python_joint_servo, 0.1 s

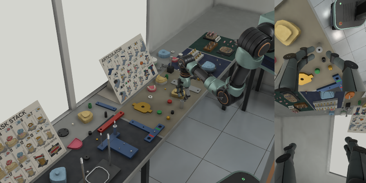R joints -30 9 138 0 -32 -89, 474 -245 1135, 97 4 -25, -7 99 -12, 126, tips 0 -75 146, 12 74 147, -12 74 147. L joints 9 -4 90 -4 -99 -12, 465 215 888, 0 0 -100, -98 20 0, 29, tips 0 24 145, 12 -23 146, -12 -22 147. Torso joints 867. Base. Camera -624 1261 2019, 67 -45 -59, -56 -83 0
right.servo_j([-0.525, 0.152, 2.404, -0.008, -0.553, -1.552])
right.gripper.move(0.126)
right.move_thumb(0.000, -0.075, 0.146)
right.move_index(0.012, 0.074, 0.147)
right.move_middle(-0.012, 0.074, 0.147)
left.servo_j([0.153, -0.063, 1.568, -0.063, -1.724, -0.201])
left.gripper.move(0.029)
left.move_thumb(0.000, 0.024, 0.145)
left.move_index(0.012, -0.023, 0.146)
left.move_middle(-0.012, -0.022, 0.147)
torso.move(0.867)
base.move(0.000, 0.000, 0.000)

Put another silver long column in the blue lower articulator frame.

left.servo_j([0.152, -0.060, 1.535, -0.060, -1.690, -0.199])
left.move_thumb(0.000, 0.023, 0.145)
left.move_index(0.012, -0.022, 0.146)
left.move_middle(-0.012, -0.022, 0.146)
